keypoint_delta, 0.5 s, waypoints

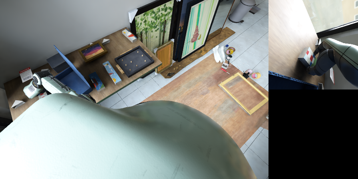R -668 769 347, -31 87 39, -80 -1 -59, 35, tips 20 19 149, 20 94 150, 8 52 90, -13 48 80. Base. Camera 799, 0 90 43, 100 0 0

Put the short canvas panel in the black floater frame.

R500500500486500488515500510t501511499i501488499m500500495r500500496
